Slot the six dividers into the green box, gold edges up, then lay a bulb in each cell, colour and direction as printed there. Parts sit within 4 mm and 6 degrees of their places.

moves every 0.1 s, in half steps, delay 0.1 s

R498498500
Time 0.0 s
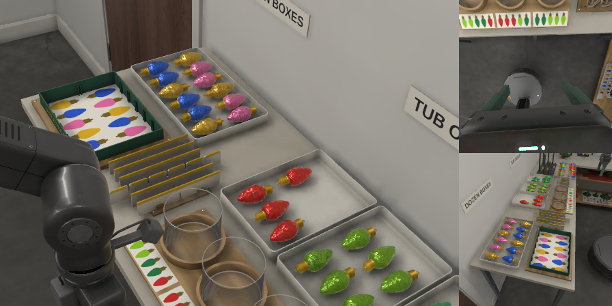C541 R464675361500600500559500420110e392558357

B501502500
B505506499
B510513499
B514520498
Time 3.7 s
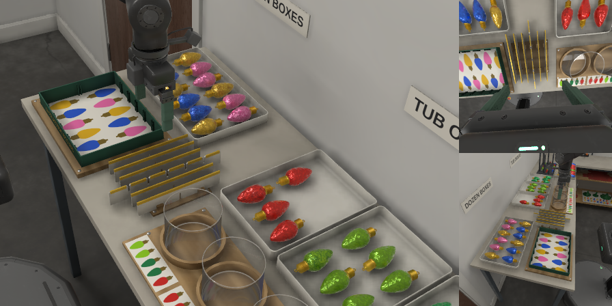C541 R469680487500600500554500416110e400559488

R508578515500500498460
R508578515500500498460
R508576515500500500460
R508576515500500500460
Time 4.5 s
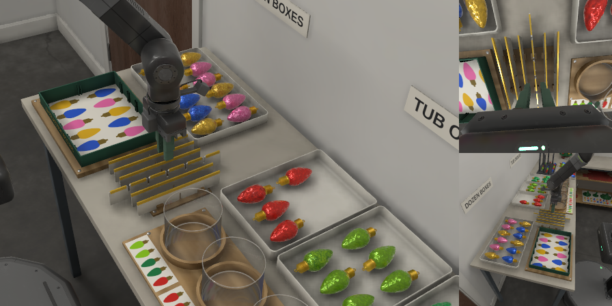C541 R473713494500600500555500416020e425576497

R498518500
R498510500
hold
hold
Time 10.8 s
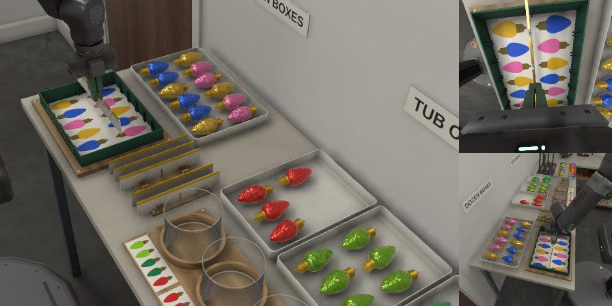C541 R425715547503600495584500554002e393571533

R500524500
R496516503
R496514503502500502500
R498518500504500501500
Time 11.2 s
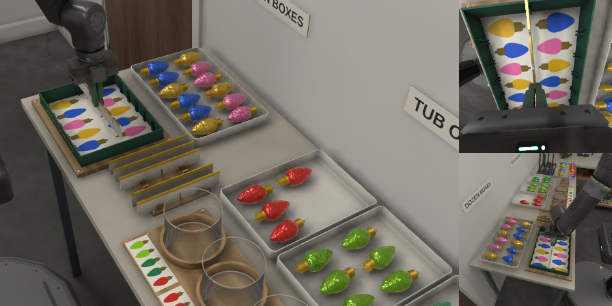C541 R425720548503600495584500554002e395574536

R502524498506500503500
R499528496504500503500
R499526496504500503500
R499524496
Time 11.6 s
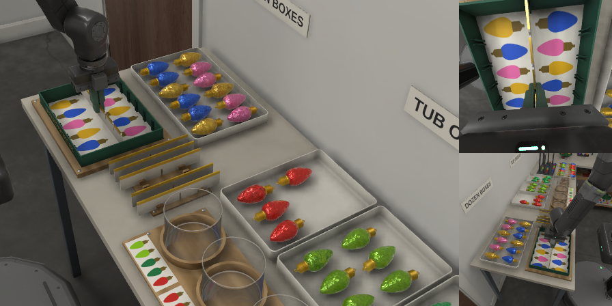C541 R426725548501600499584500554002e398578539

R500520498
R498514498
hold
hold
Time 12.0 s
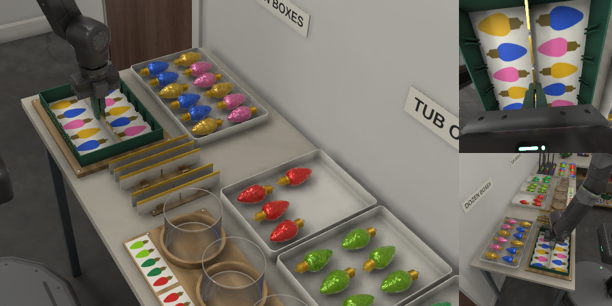C541 R426729547500600500584500554002e401581541

R500502498500500500518
hold
hold
hold
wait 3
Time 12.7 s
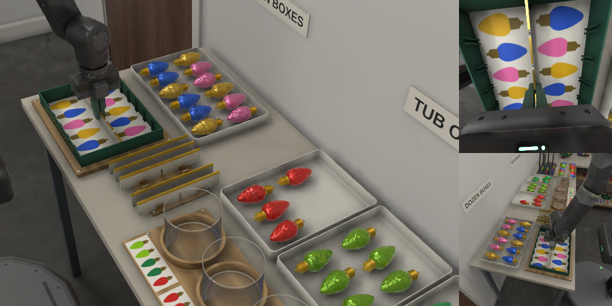C541 R426729547500600500584500554012e401582541

hold
R498492498
R498480498
R498466498
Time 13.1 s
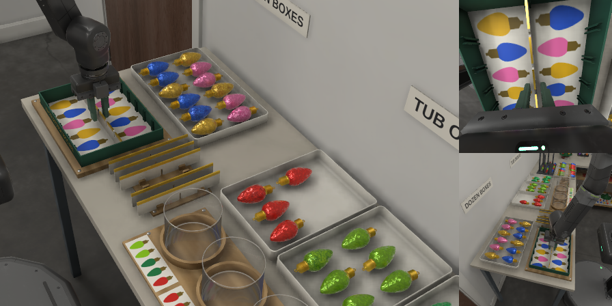C541 R426730547500600500584500554020e401581541

R500452498
R505440491500508500500
R515434478500524500500
R531440458500548500500
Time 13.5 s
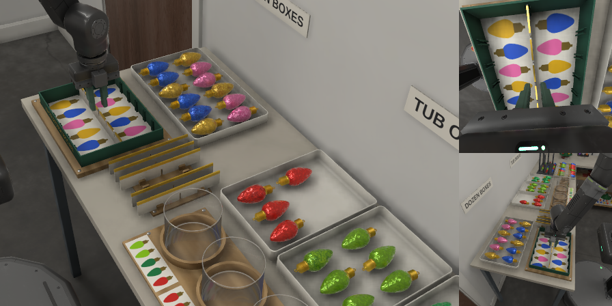C541 R426720547500600500585500552020e397574534

R546456435500572500500
R556474422500586500500
R562488419500592500500
R562496419500594500500
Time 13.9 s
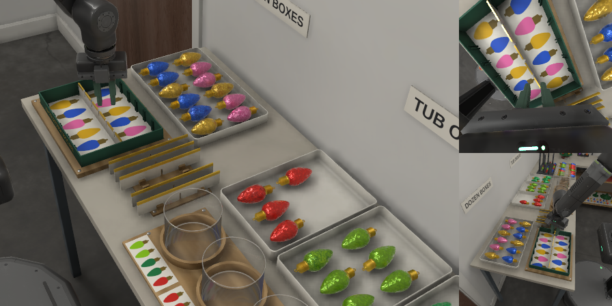C541 R435710534500600500600500506020e398567521

R560502418500594500500
R556506420500590500500
R551512429498582500500
R541520444498564500500
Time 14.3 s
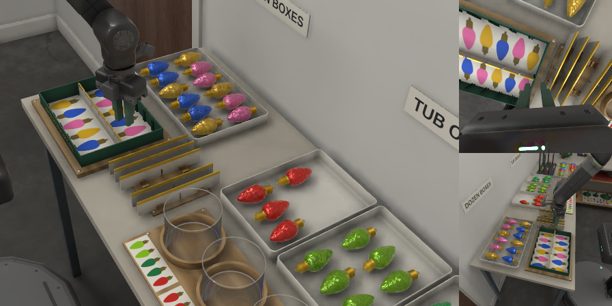C541 R449710517500600501580501440020e408568511

R526528464500540498500
R512530482500520498500
R501524494498508500500
R498516498
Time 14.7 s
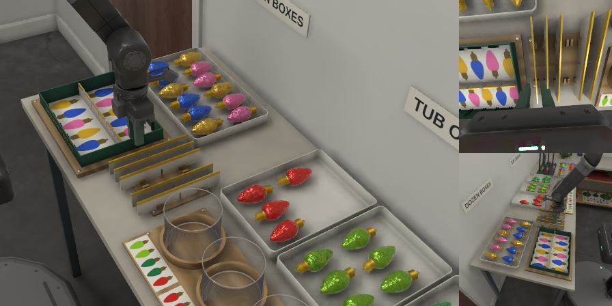C541 R455716508500600501555501416020e417573508

R498510500
R498506500
hold
hold
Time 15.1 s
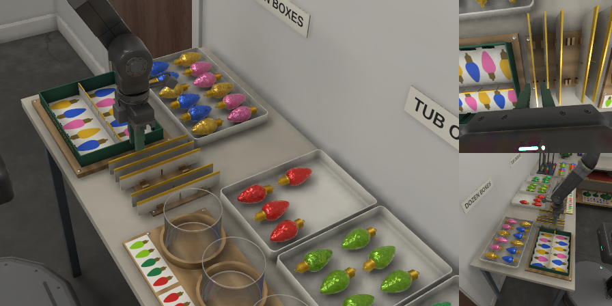C541 R455719508499600500554500416020e419575509

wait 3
R498498500
hold
hold
R498514500
R498528500502500498500
R498536500
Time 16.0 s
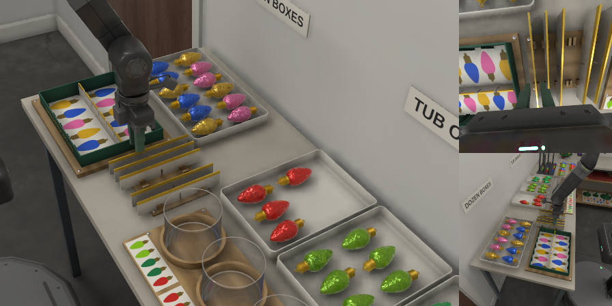C541 R455721509500600500554500416020e420575509

R498534498
R498530498
R498524498
hold
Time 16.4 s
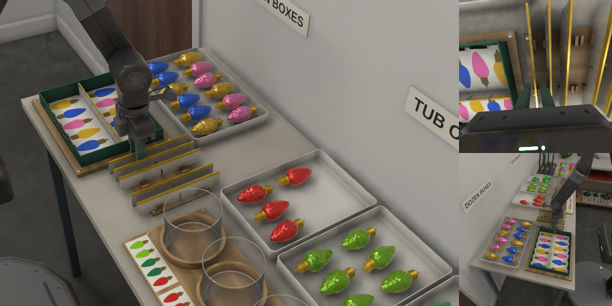C541 R455728509500600500554500416020e425581512

R498502500
R498498500500500500480
hold
hold
hold
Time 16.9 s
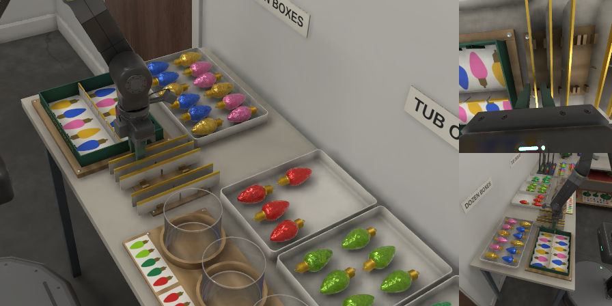C541 R455729509500600500554500416020e426582513

hold
hold
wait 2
R498486500
R498468500
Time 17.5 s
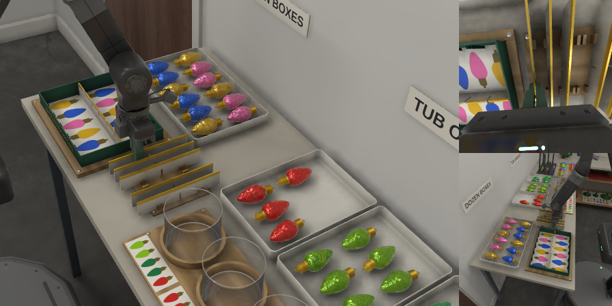C541 R455729509500600500554500416002e426582513

R498450498
R494440503
R480440519
R461448541498500502500
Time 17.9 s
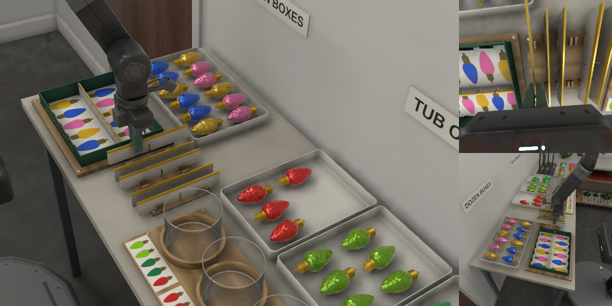C541 R455719509500600501554500416002e419575509

R440464566
R422480585498500502500
R413490594498500502500
R412496596499500504500
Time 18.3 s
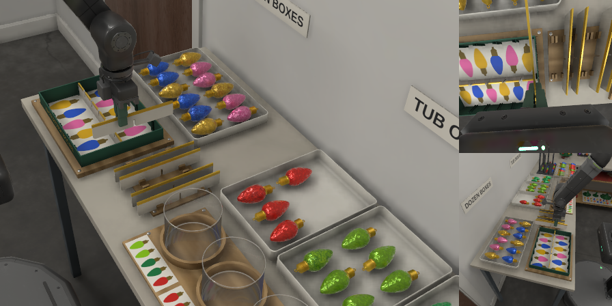C541 R443711522499600499554499416002e406568515

R412498598
R412500598501500504500
R415502592501500504500
R420504585501500504500
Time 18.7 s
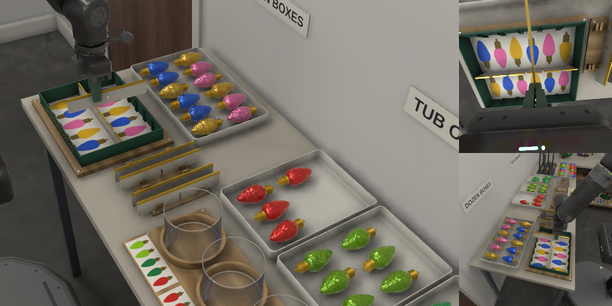C541 R426711541498600497554499416002e392568527

R431506576
R442510564500500502500
R460516546
R475522527500500502500
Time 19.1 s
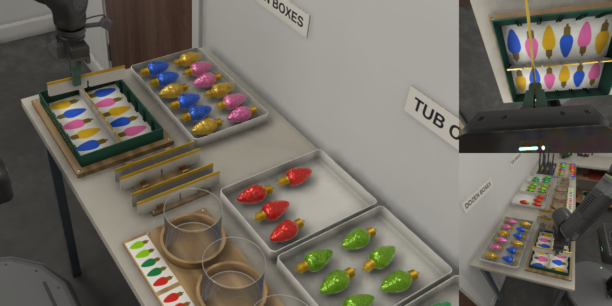C541 R409712560496600497554499416002e382570536

R489514511
hold
hold
hold
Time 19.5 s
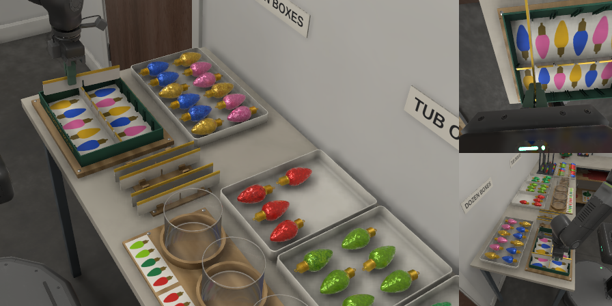C541 R406715564495600497554500416002e381572540

hold
hold
R501500496
hold
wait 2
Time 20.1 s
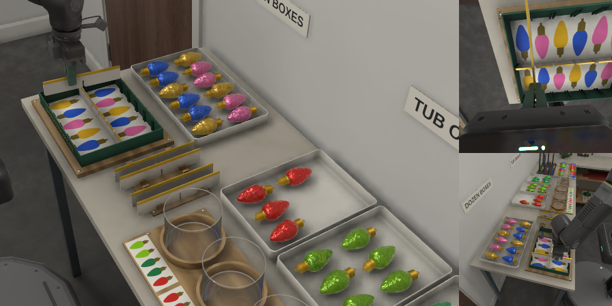C541 R406715564495600497554500416002e381572540

R500508498
R500516498
R502518500
R502514502
R502516500502502498500
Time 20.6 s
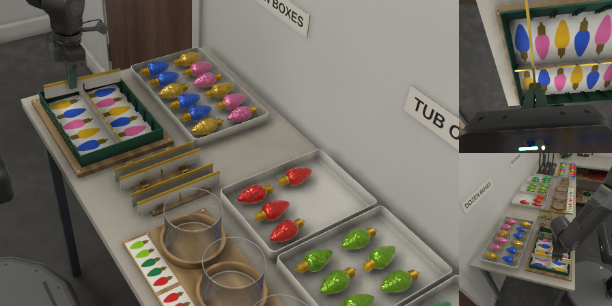C541 R406718564495600497554500416002e382574542

R500518498503500496500
R497524496503500494500
R497528496505500493500
R497530496
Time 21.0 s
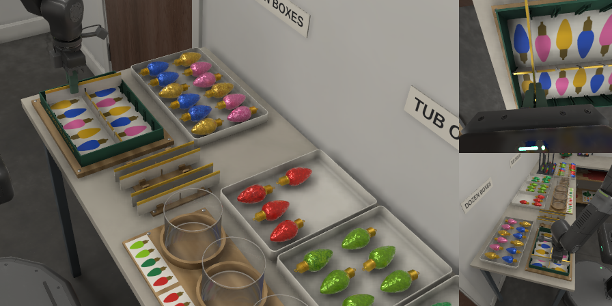C541 R406723564498600498554500416002e383577546

R499526496502500498500
R500520498
R500512498
R500506498
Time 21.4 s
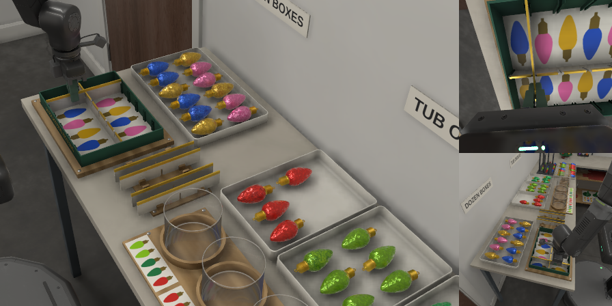C541 R406729564500600500554500416002e383581550

hold
R500500498
hold
R500500498500500500518
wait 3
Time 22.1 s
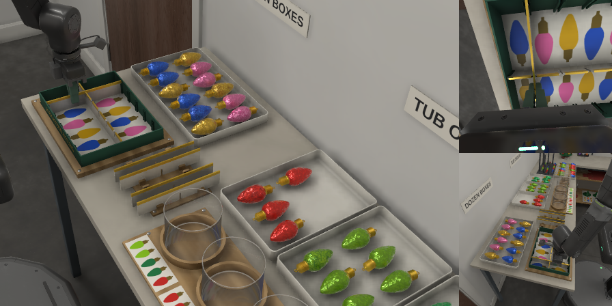C541 R406729564500600500554500416002e384582551

hold
hold
R500496498
R500486498
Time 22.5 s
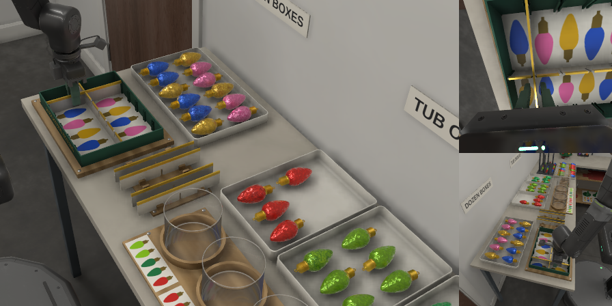C541 R406730564500600500554500416020e384582551

R500474498
R500458498
R501444494
R514436480
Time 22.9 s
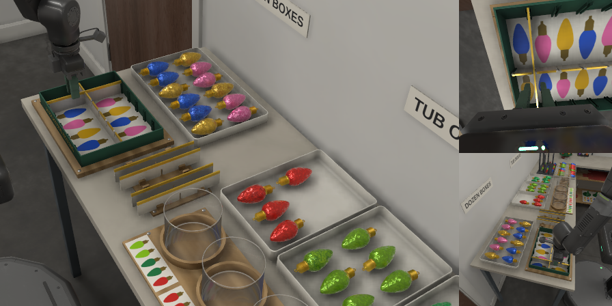C541 R406723564500600500554500416020e382578547

R529434462
R549448441
R565468425
R573484414
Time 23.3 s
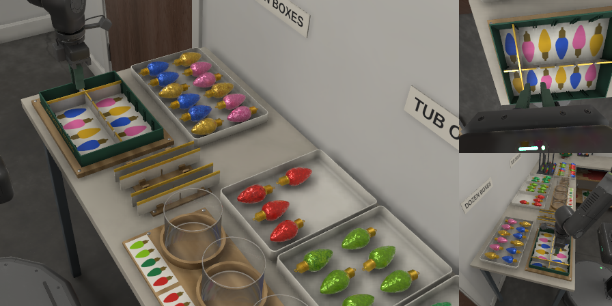C541 R414711554500600500554500416020e383568533

R575492410
R577496409
R577500409
R577500409
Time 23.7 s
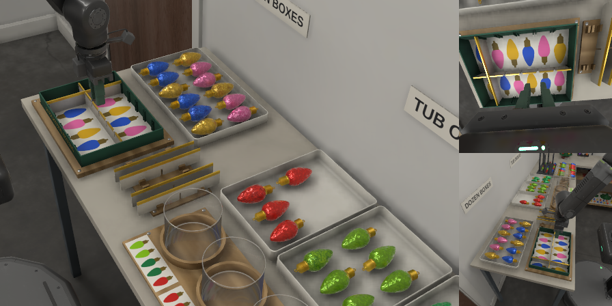C541 R431709535500600501554501416020e394566522

R577500409
R575502412
R572506416
R565510423
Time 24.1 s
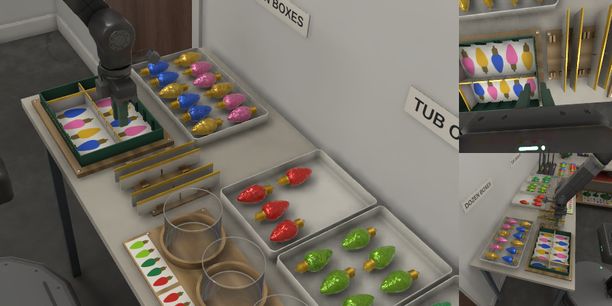C541 R447709516500600501554501416020e406567511

R558516432
R542524450
R526530468
R512528486
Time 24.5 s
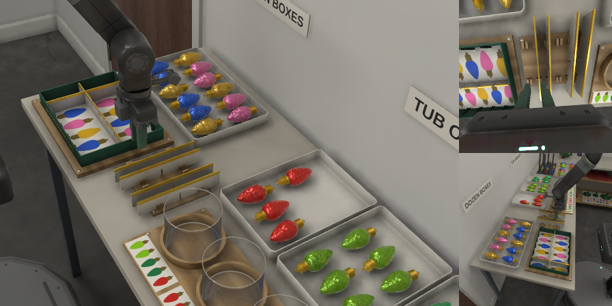C541 R458714503500600500554501416020e416571504

R503522496
R498514500
R496508501
hold
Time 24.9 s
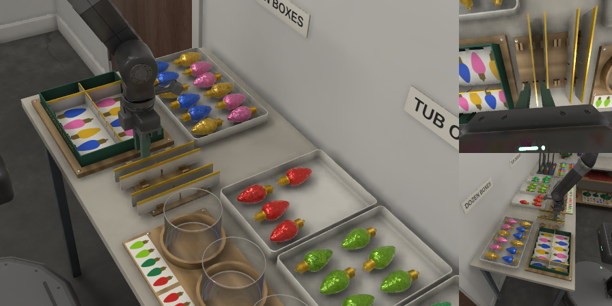C541 R459718502500600500554500416020e421575504

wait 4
R498500500
hold
hold
R498498500
hold
R498500500
R498514500
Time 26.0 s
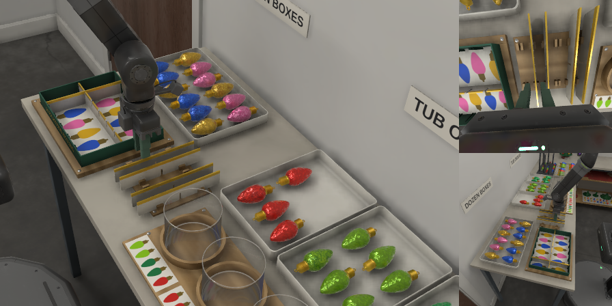C541 R459719502500600500554500416020e422575505

R498528498
R498534498
R498532500
R498530500
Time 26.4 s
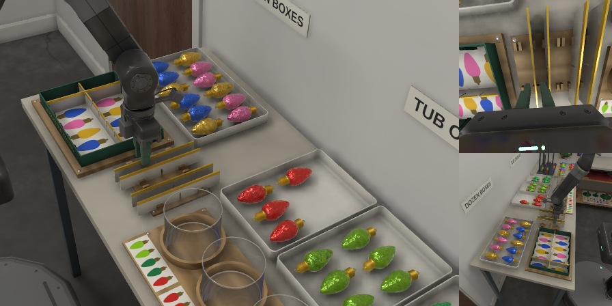C541 R459725502500600500554500416020e425579506

R498524500
R498512498
hold
hold
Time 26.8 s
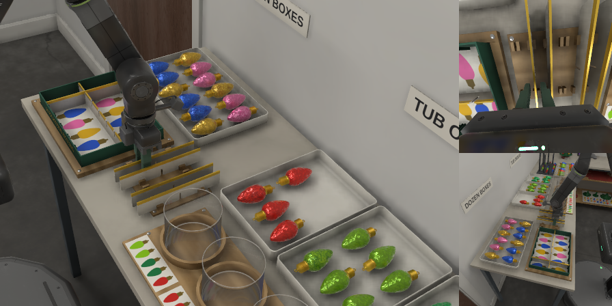C541 R459729502500600500554500416020e429583508

R498500500500500500480
hold
hold
hold
hold
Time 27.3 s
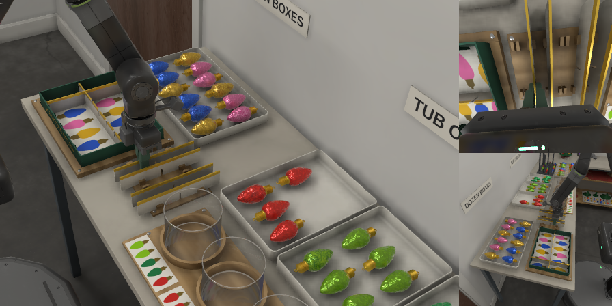C541 R459729502500600500554500416002e429583508

hold
R498484500
R498466500
R498450500
R496440503
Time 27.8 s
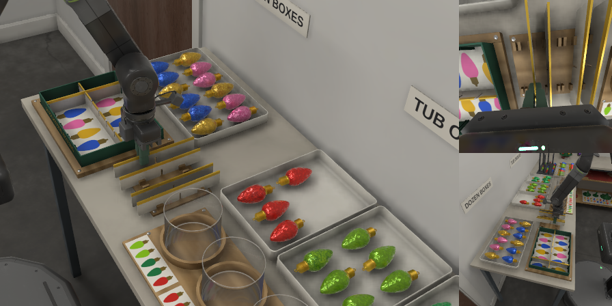C541 R459724502500600500554500416002e427580507

R482440516
R463450537
R444464562498500502500
R428478580
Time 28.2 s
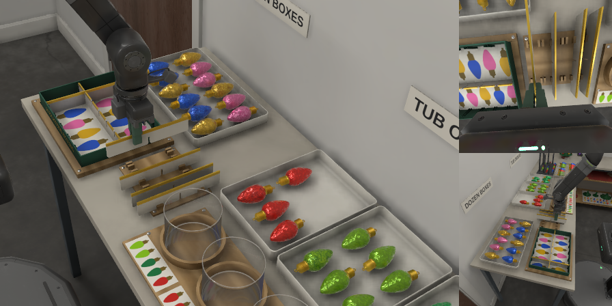C541 R454713508500600500554500416002e416571506

R417488590498500502500
R413496592501500504500
R415498592501500504500
R417500592501500504500
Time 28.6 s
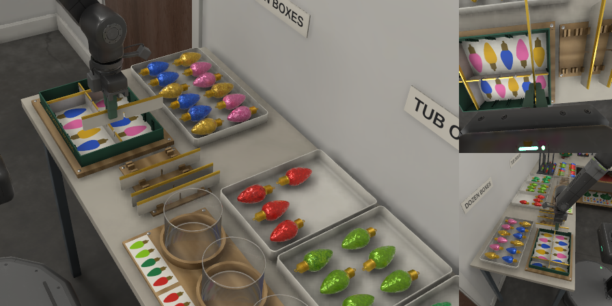C541 R436711527498600498554500416002e403568517

R419502587499500504500
R426504578
R436508569
R445510558500500502500
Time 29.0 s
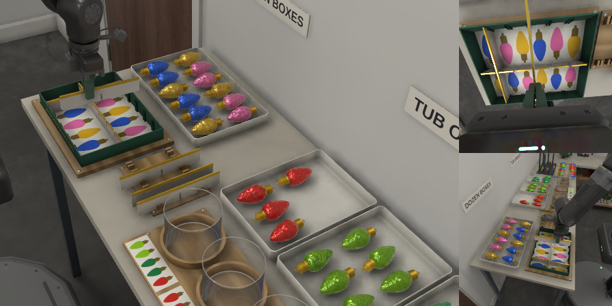C541 R420711546496600497554499416002e391568528

R461516541
R477520525
R491514509
R498504500
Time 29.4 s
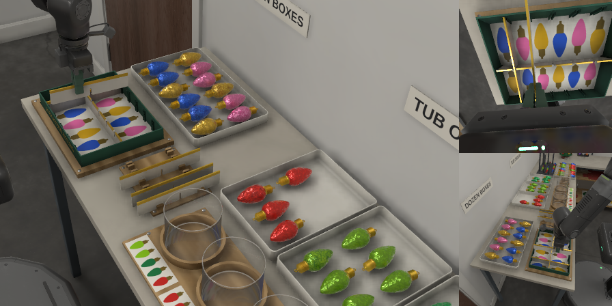C541 R412715554496600496554499416002e386570535

hold
R500498498500500502500
hold
R500500498
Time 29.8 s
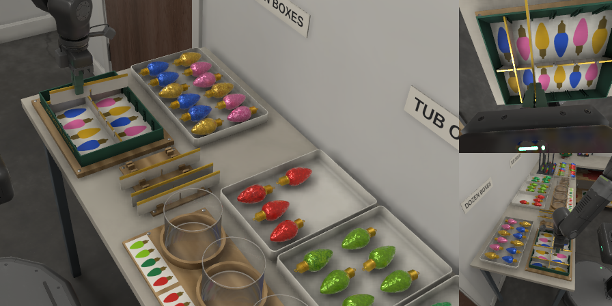C541 R412715554495600497554500416002e386571536

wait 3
R499498496
hold
hold
R500500498
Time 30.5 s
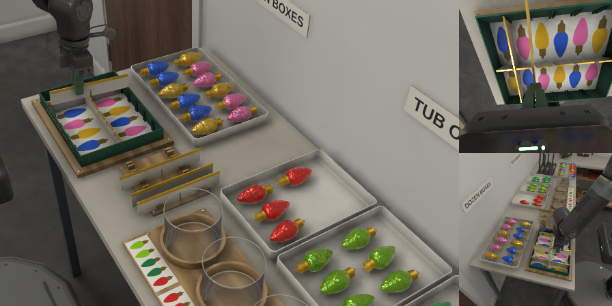C541 R412715554495600497554500416002e387571536

hold
R500504498
R500514498
R502518498
R504514499
R502514500502500498500
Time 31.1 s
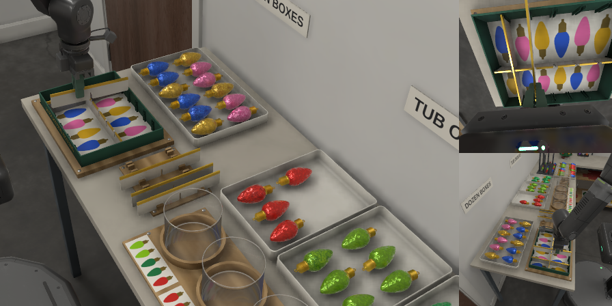C541 R412718554495600497554500416002e388573538

R500518500503500496500
R498522498503500494500
R498526498503500494500
R497530496503500496500
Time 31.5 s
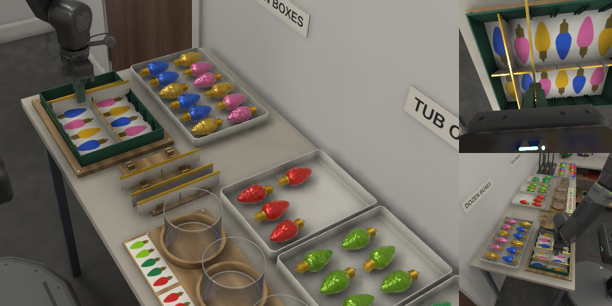C541 R413722554498600498554500416002e389575541

R497528496
R498522498502500498500
R500516498
R500510498
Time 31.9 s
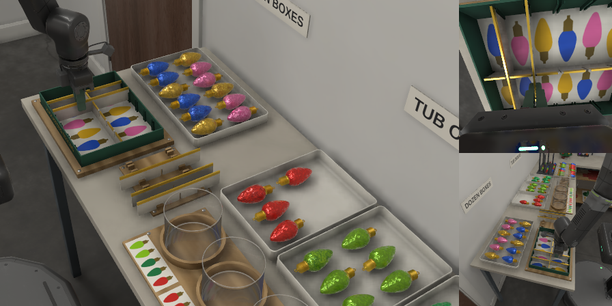C541 R413728554500600500554500416002e390580546

hold
hold
R500500498500500500518
hold
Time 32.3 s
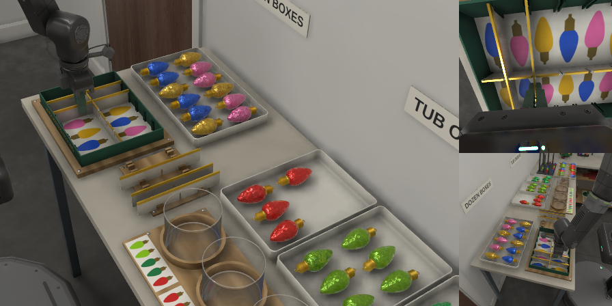C541 R413730554500600500554500416002e391581547

hold
hold
hold
hold
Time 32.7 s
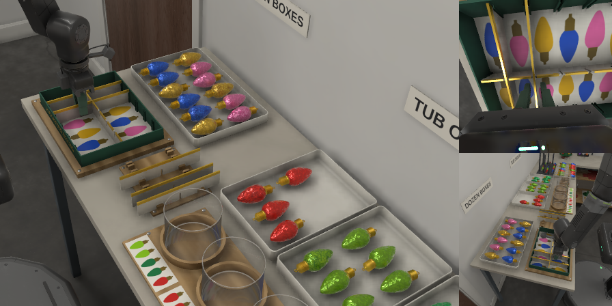C541 R413730554500600500554500416020e391581547

R500496498
R500486498
R498474498
R498458498
R501444494
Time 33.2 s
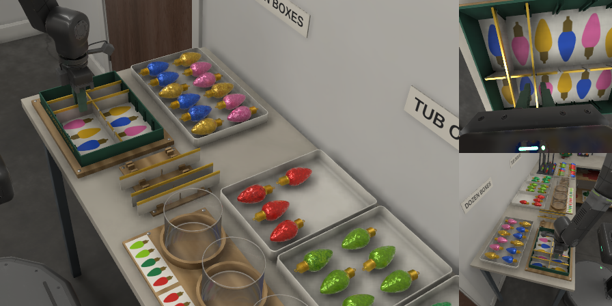C541 R412726554500600500554500416020e390579545

R517434478
R535432459
R556448436
R572468416
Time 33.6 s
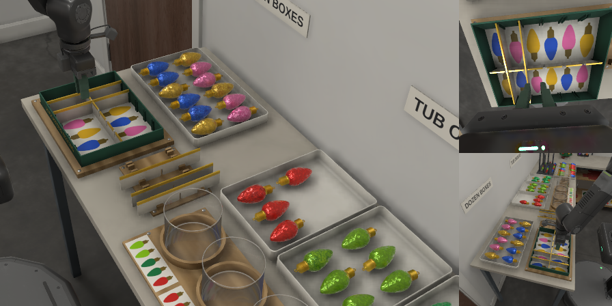C541 R416714549500600500554500416020e388569532

R581484407
R582494403500500498500
R584500402
R584500402
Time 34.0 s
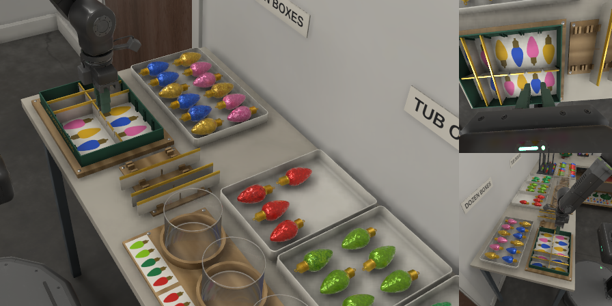C541 R435709528500600500554500416020e398566518

R582502405
R579504407
R575508413
R567514423
